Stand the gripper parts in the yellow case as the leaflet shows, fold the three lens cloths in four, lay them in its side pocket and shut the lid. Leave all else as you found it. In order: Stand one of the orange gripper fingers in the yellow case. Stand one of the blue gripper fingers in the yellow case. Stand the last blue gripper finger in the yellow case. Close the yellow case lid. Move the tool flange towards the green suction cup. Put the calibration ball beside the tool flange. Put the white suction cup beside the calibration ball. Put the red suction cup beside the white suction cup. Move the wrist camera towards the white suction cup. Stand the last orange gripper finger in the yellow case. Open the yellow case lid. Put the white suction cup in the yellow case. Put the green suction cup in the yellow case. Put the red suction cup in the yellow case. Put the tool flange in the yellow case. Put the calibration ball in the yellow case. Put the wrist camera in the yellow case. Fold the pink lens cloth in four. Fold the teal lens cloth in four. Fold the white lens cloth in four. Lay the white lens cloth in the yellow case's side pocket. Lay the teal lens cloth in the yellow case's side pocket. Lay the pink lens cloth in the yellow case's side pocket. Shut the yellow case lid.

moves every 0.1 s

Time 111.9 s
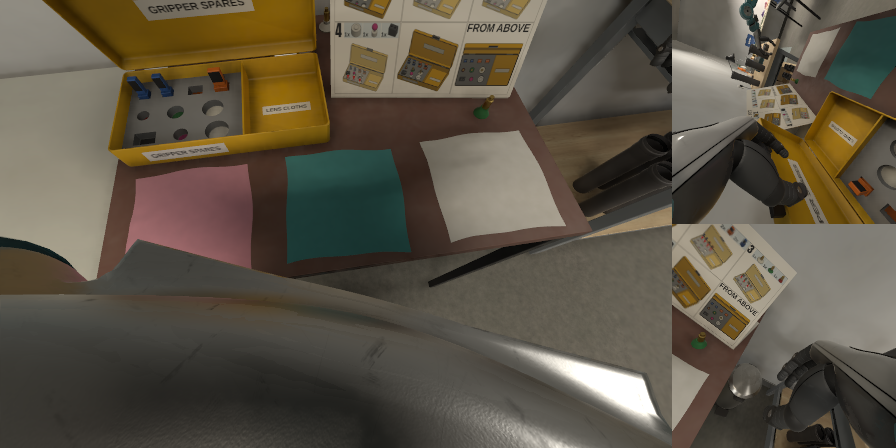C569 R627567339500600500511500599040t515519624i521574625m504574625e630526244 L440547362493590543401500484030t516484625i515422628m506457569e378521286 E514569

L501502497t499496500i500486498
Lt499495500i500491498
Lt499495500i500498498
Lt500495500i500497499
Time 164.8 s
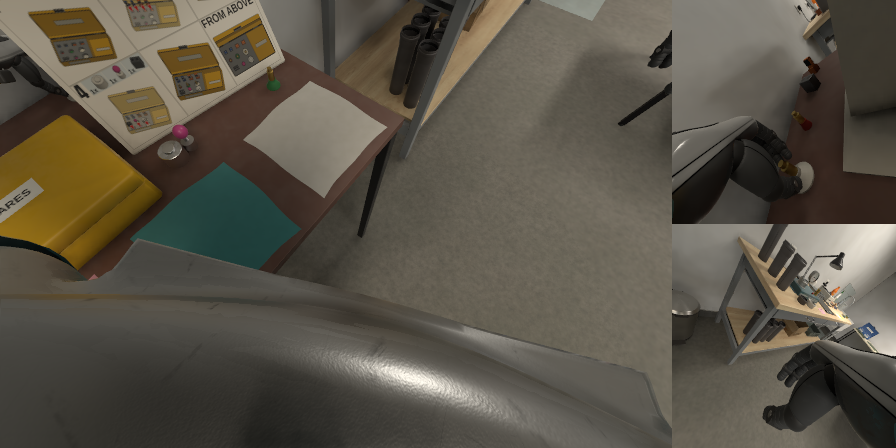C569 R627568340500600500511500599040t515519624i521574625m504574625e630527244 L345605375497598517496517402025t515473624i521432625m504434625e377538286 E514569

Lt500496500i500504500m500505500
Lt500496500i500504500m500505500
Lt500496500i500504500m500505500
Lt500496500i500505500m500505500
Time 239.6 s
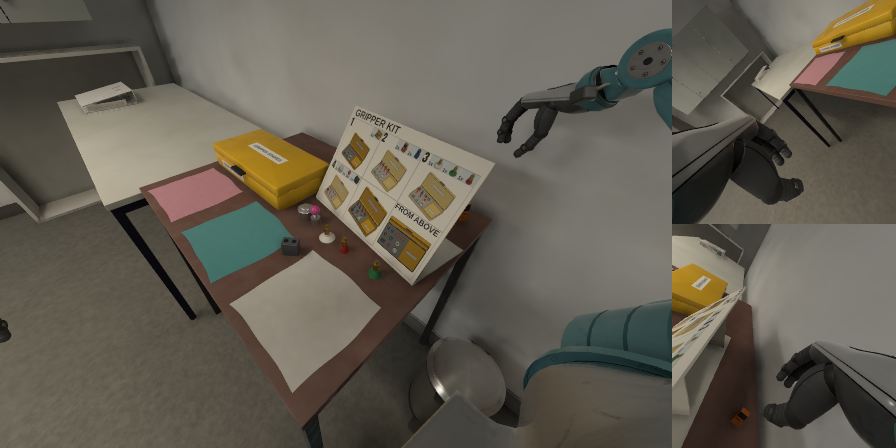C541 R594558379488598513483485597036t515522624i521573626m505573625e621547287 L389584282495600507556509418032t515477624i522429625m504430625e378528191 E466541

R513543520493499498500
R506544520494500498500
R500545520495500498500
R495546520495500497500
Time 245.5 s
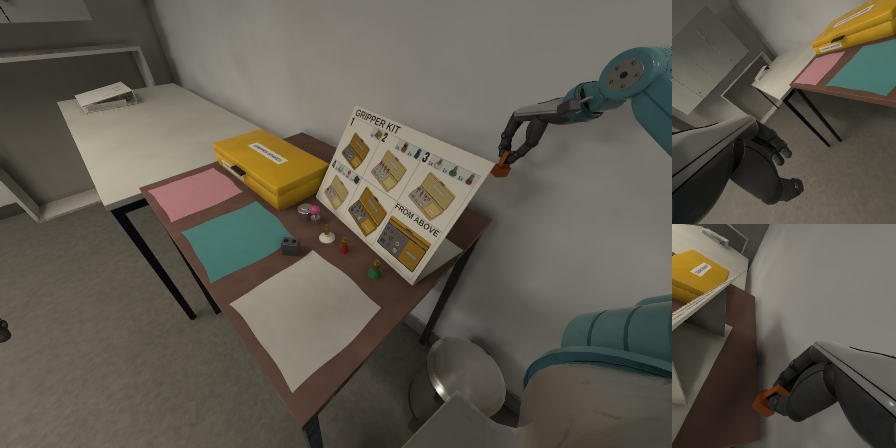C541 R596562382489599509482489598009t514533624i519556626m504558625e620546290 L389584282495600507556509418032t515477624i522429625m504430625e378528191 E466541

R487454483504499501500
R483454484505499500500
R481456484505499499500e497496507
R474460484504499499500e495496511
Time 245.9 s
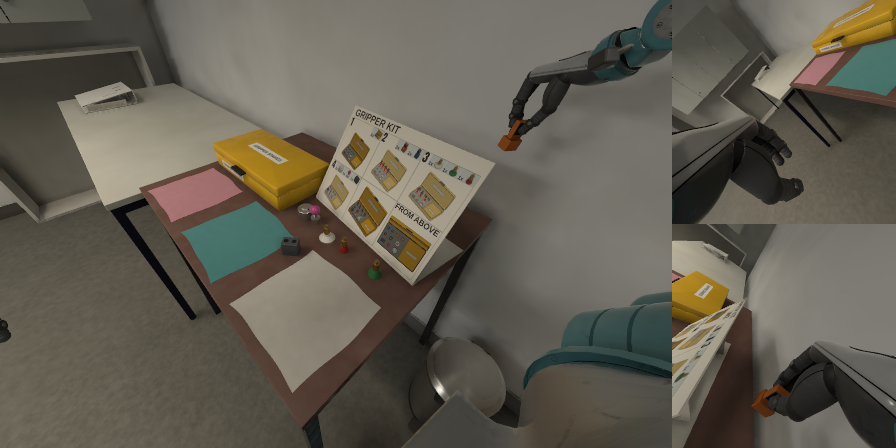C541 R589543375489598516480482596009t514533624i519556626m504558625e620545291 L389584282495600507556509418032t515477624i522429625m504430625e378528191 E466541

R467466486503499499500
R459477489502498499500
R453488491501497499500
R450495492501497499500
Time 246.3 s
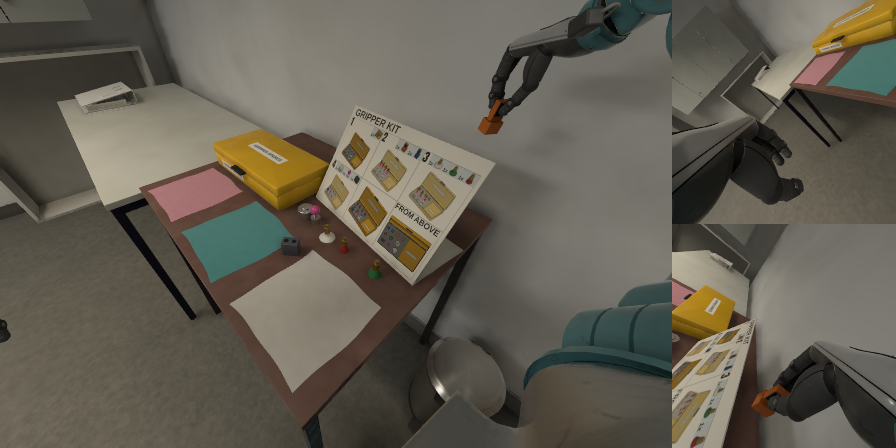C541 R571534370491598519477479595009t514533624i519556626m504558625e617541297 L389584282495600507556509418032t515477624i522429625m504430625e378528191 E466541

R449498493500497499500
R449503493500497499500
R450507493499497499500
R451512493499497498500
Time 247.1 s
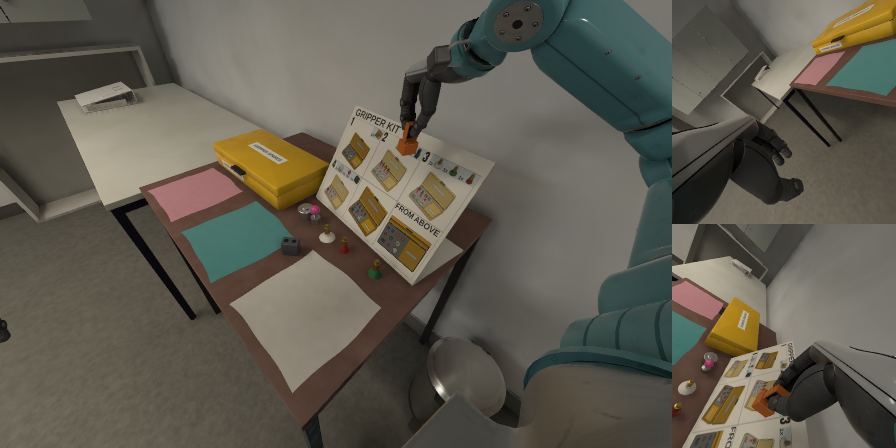C541 R532542364494598517470482594009t514533624i519556626m504558625e605533312 L389584282495600507556509418032t515477624i522429625m504430625e378528191 E466541

R479510496e490495508
R489505498e495496503
Re499497500
hold
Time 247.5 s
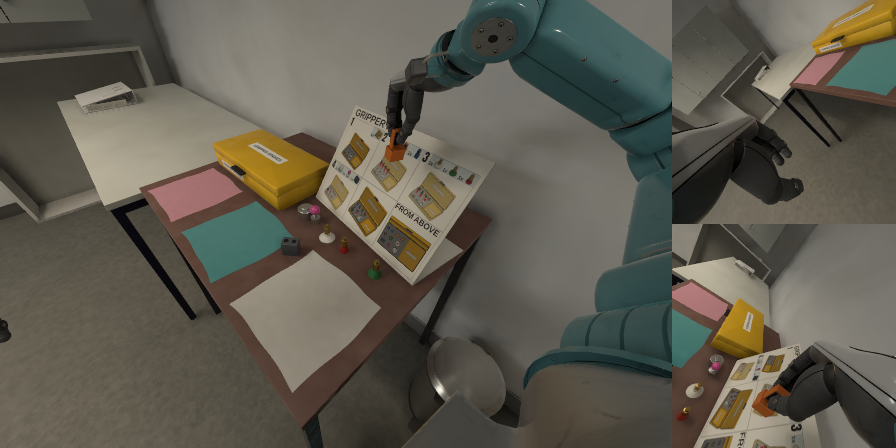C541 R528544363494598516469483593009t514533624i519556626m504558625e603532315 L389584282495600507556509418032t515477624i522429625m504430625e378528191 E466541

hold
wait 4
Rt502524491m500494497
hold
B499507497
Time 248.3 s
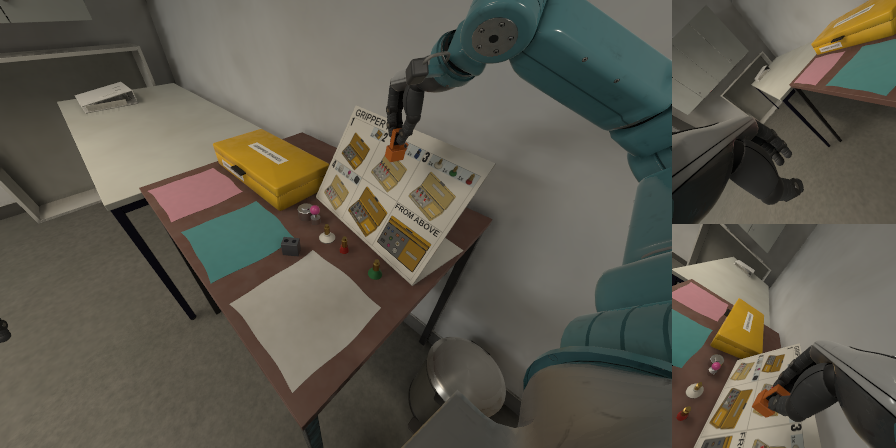C541 R528544363494598516469483593009t514533624i519556626m504558625e603532314 L389584282495600507556509418032t515477624i522429625m504430625e378528191 E466541

B498519491
B497534484
B497546479
R498499499500500499500 B496554475
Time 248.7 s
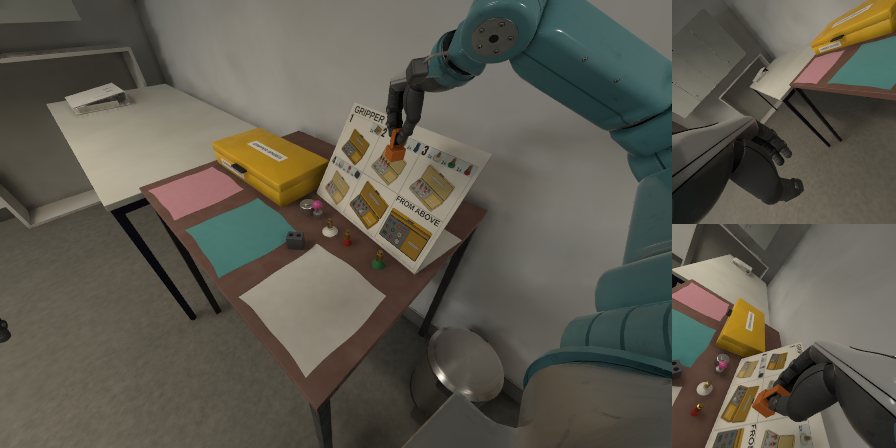C541 R528545363494598516469483593009t514533624i519556626m504558625e603532314 L389584282494600507556509418032t515477624i522429625m504430625e377528191 E466541

B496557473
R500500500 B496556473
B496551476
B497543480
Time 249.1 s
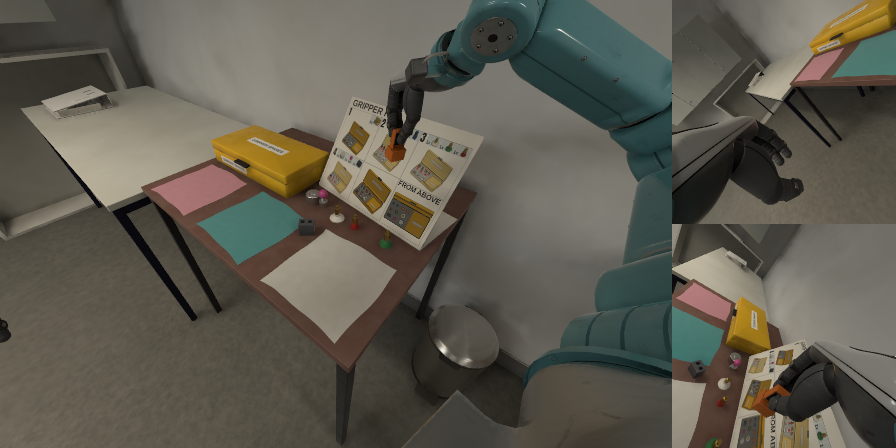C541 R528544363495599516469483593009t514533624i519556626m504558625e603532315 L389584282495600507556509418032t515477624i522429625m504430625e378528191 E466541

B498531485
B499517491
B501506496
B505503495
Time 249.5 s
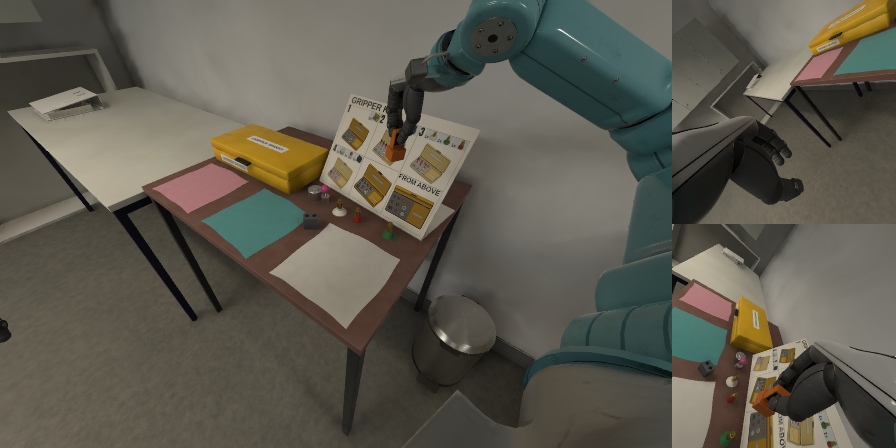C541 R528544363495599516469483593009t514533624i519556626m504558625e603532315 L389584282495600507556509418032t515477624i522429625m504430625e378528191 E466541

B510508490
B516514483
B523520477
B529525472
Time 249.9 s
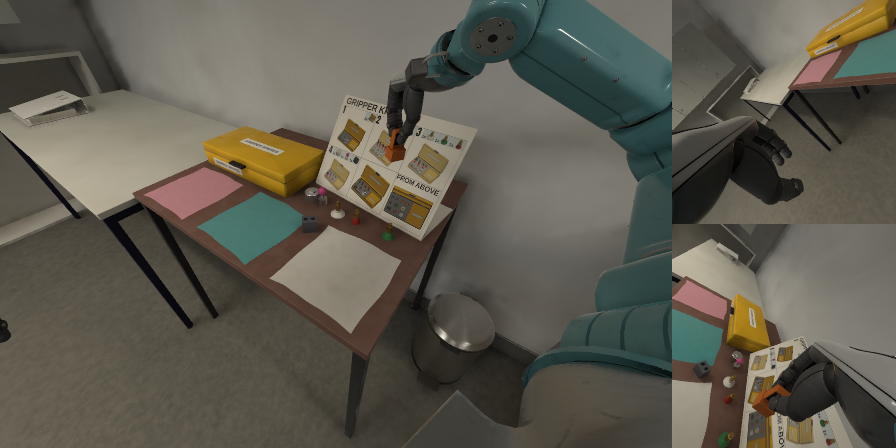C541 R528544363495599516469483593009t514533624i519556626m504558625e602532315 L389584282495600507556509418032t515477624i522429625m504430625e377528191 E466541

B533529466
B538532462
B542534458
B546537454
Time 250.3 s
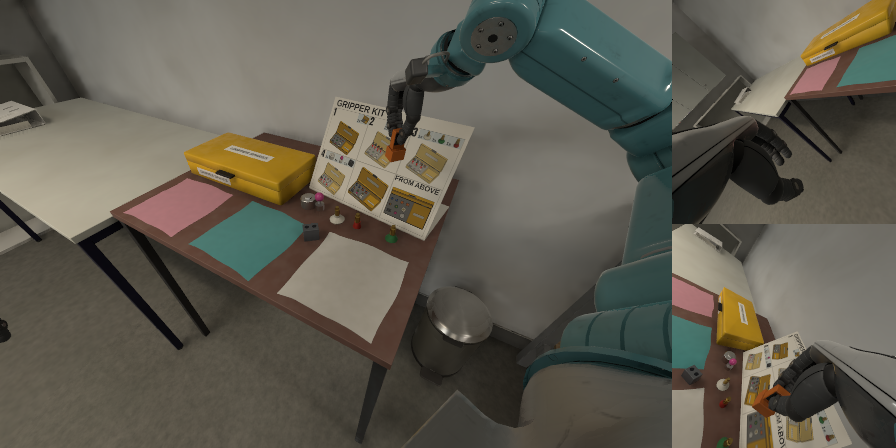C541 R528544363495599516469483593009t514533624i519556626m504558625e602532315 L389584282495600507556509418032t515477624i522429625m504430625e378528191 E466541

B549539451
B551541449
B553543447
B554544446
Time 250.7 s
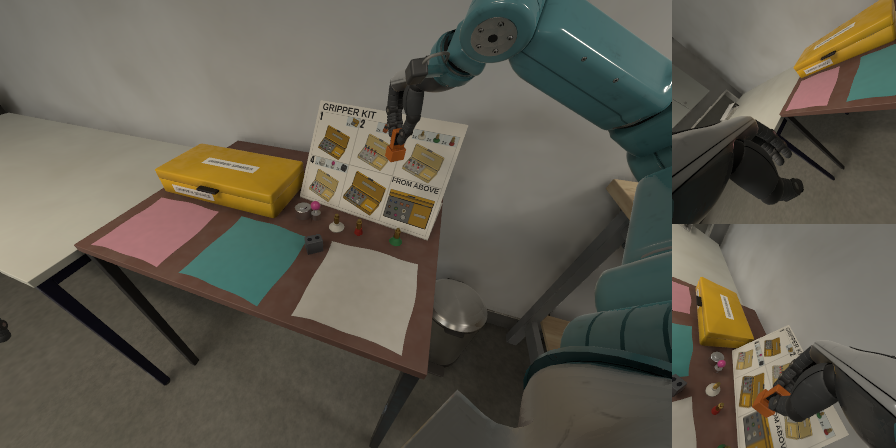C541 R528544363495599516469483593009t514533624i519556626m504558625e602532315 L389584282495600507556509418032t515477624i522429625m504430625e378528191 E466541

B554543446
B554543446
B553542447
B551541449
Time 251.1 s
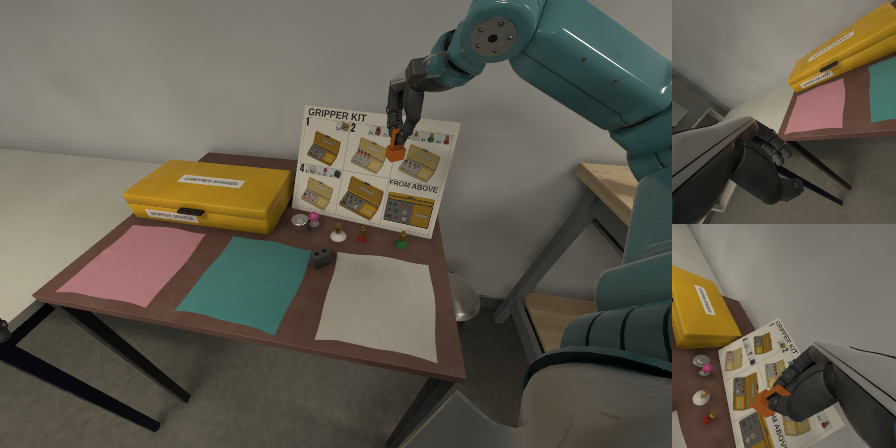C541 R528544363495599516469483593009t514533624i519556626m504558625e603532315 L389584282495600507556509418032t515477624i522429625m504430625e378528191 E466541

B548539452
B545536455
B541534458
B537531463
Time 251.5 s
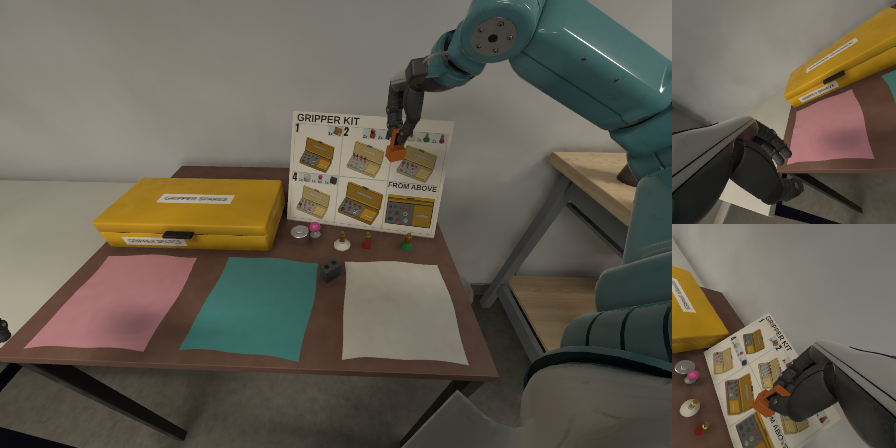C541 R528545363495599516469483594009t514533624i519556626m504558625e603532314 L389584282495600507556508418032t515477624i522429625m504430625e378528190 E466541

B532527468
B527522472
B522518477
B516514484
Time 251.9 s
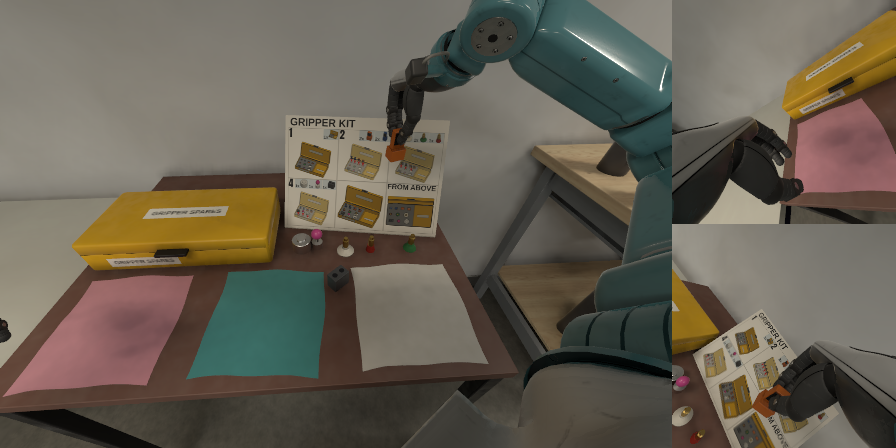C541 R528545363495599516469483594009t514533624i519556626m504558625e603532314 L389584282495600507556509418032t515477624i522429625m504430625e378528190 E466541

B510509490
hold
B503504497
B508512493
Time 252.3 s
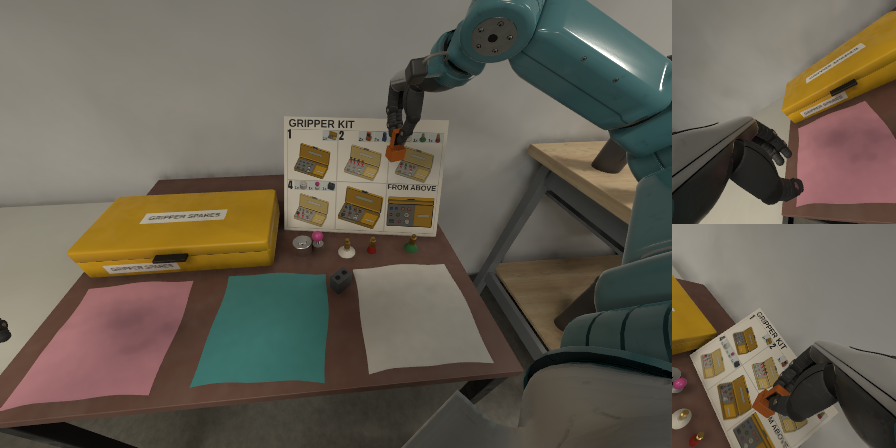C541 R528545363495599516469483594009t514533624i519556626m504558625e602532315 L389584282494600507556509418032t515477624i522429625m504430625e377528191 E466541

B514521487
B520530481
B526537477
B531543473
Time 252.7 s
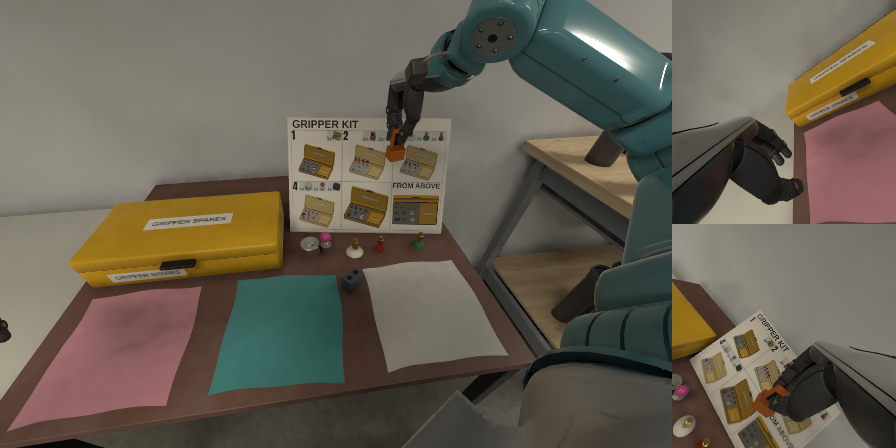C541 R528545363494599516469483593009t514533624i519556626m504558625e602532315 L389584282494600507556509418032t515477624i522429625m504430625e377528191 E466541

B534548470
B536551467
B538552466
B538552467
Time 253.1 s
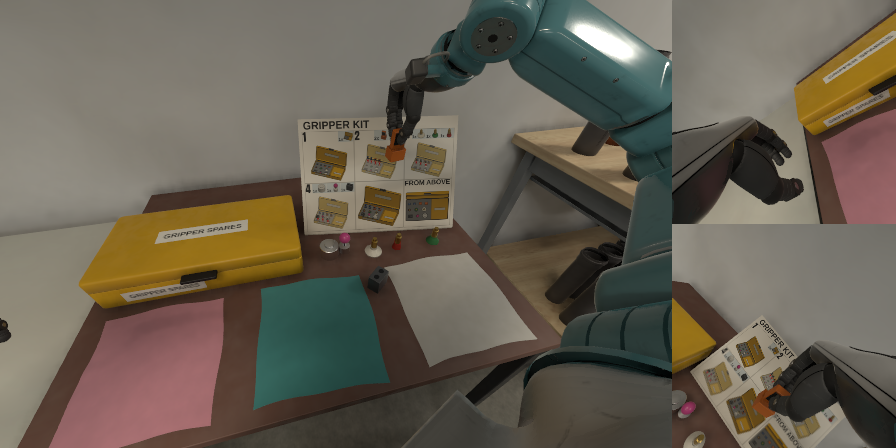C541 R528544363495599516469483593009t514533624i519556626m504558625e603532315 L389584282495600507556509418032t515477624i522429625m504430625e378528191 E466541

B537551468
B534549469
B531545471
B527539475
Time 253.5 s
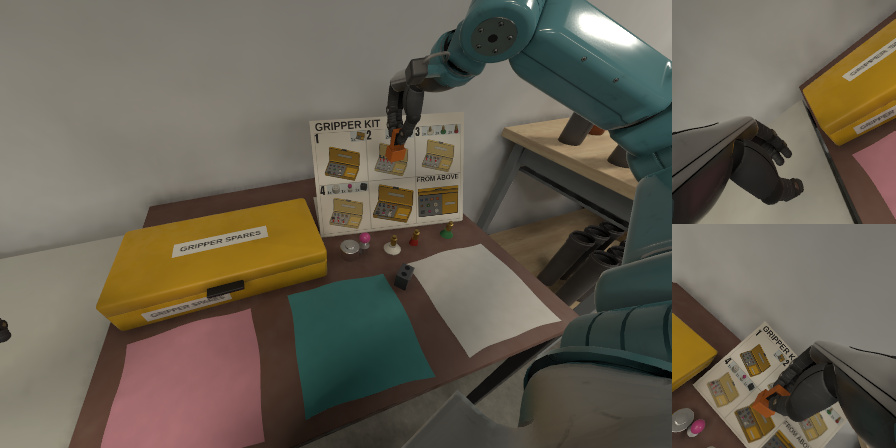C541 R528544363495599516469483593009t514533624i519556626m504558625e603532315 L389584282495600507556509418032t515477624i522429625m504430625e378528191 E466541

B523532480
B517524485
B511516490
B505507495
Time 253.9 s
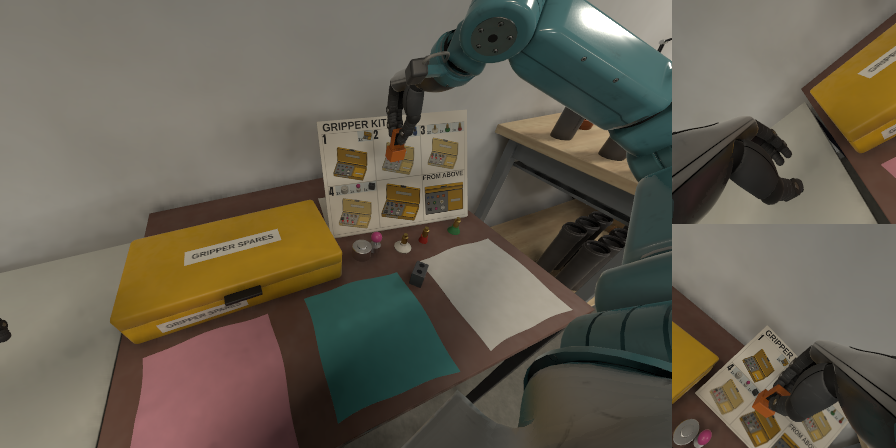C541 R528544363495599516469483594009t514533624i519556626m504558625e603532314 L389585282495600507556508418032t515477624i522429625m504430625e378528191 E466541

hold
hold
Rm500495498
hold
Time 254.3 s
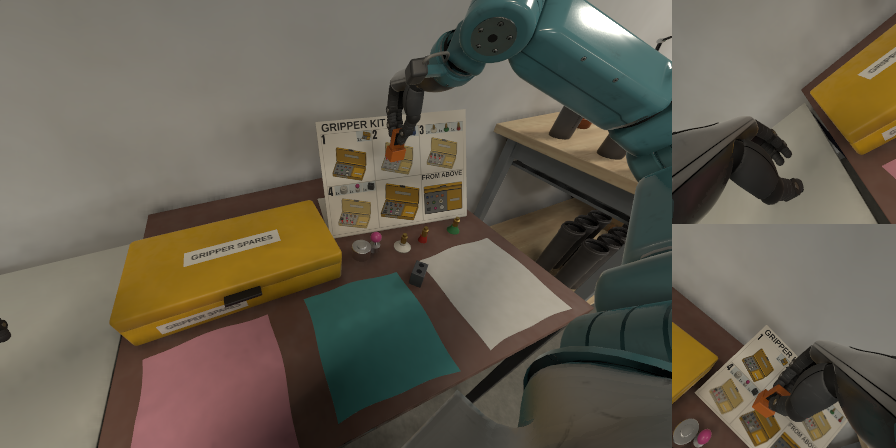C541 R528545363495599516469483594009t514533624i519556626m504558625e602532315 L389584282495600507556509418032t515477624i522429625m504430625e378528191 E466541

hold
hold
hold
E514500
E540500
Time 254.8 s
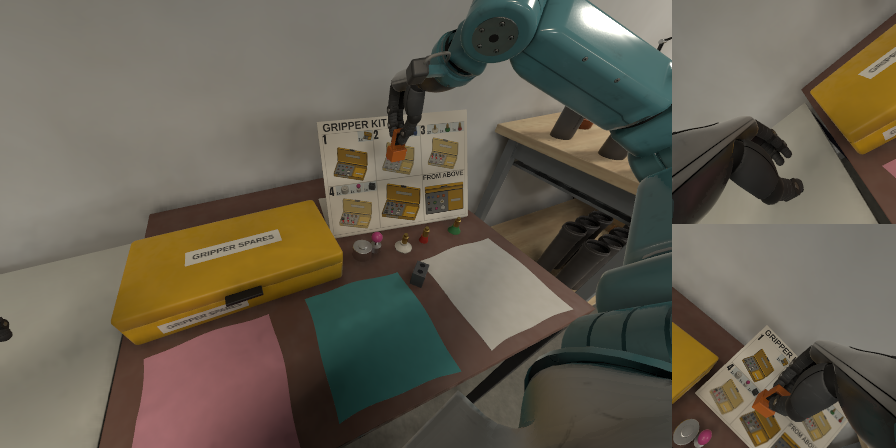C541 R530545363495599516470483594009t514533624i519556626m503558625e604532313 L389584283495600507555509417032t515477624i522429625m504430625e377528192 E466541

E566500
E575500
E561500
hold
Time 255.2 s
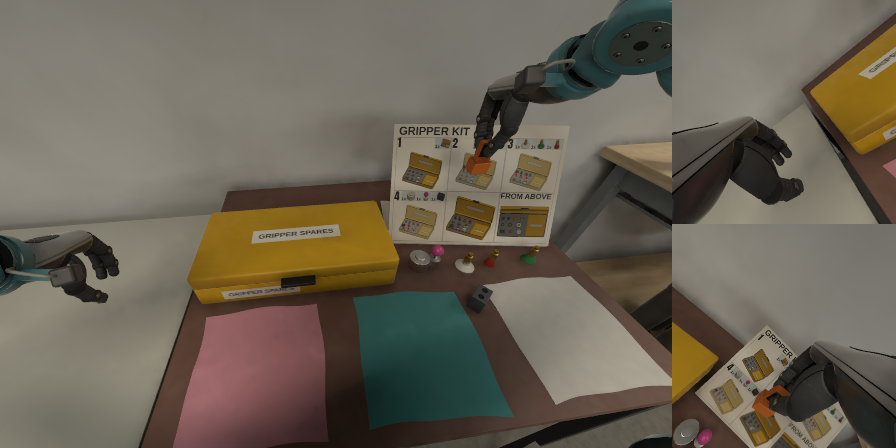C541 R566545349500599517498483599009t514533624i519556626m503558625e624532281 L410584312497600508530509405032t515477624i522429625m504430625e372528228 E483541

hold
hold
hold
hold
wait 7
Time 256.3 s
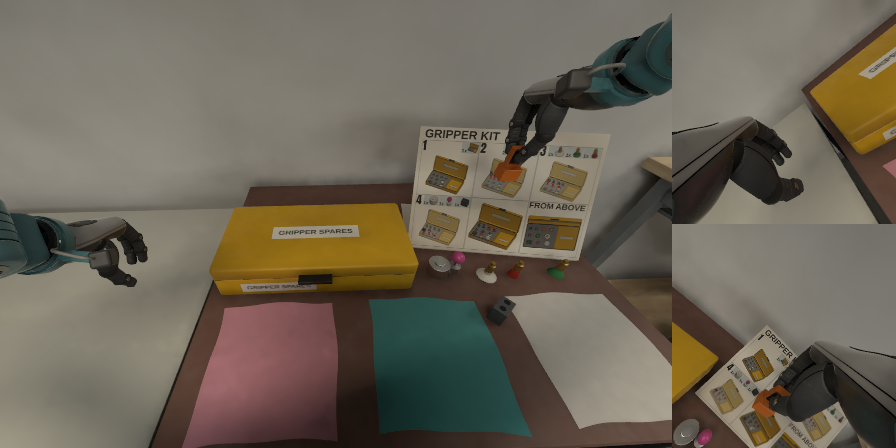C541 R573545346501599517503483598009t514533624i519556626m503558625e626532274 L414584317497600508525509404032t515477624i522429625m504430625e373528235 E486541

L512502502503503500500t500505500i500496500m500495500
L525503504507506501500t500510500i500490500m500490500
L537505506510508501500t500515500i499485500m500485500
L543506507511509501500t500515500i499486500m500486500
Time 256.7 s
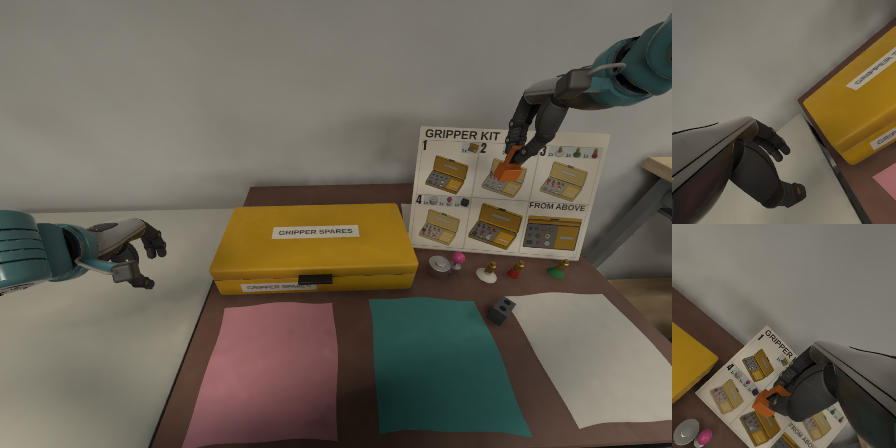C541 R573545346501599517503483598009t514533624i519556626m503558625e626532274 L424586319497598517518517403051t515486625i521420625m504420626e374529239 E486541

L546507508512510501500t500510500i500491500e512508527
L547507508513511501500e514510528
L547508507513511501500e517514529
L547508507514510500500e517519528
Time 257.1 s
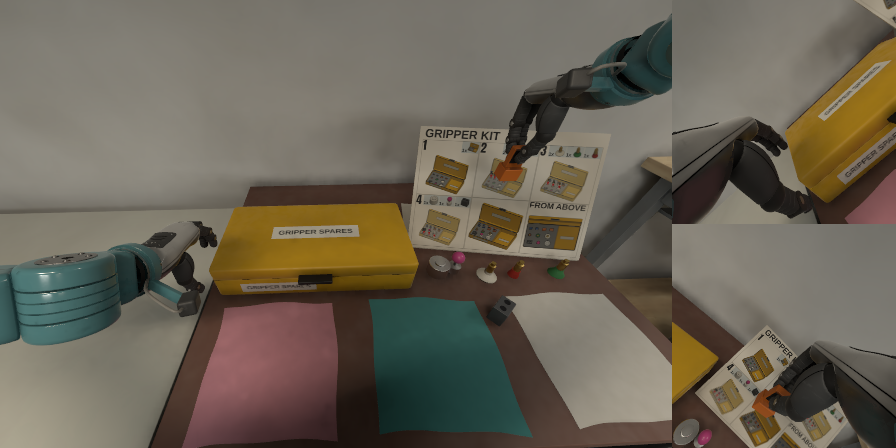C541 R573544346501599517503483598009t514533624i519556626m503558625e626532274 L444588323499594535502535406070t515496624i521411625m504411626e380534251 E486541

L546510505515509499500e519524527
L545511503515508499500e522527526
L544512501516508499500e524530524
L544513500517507498500e526533522
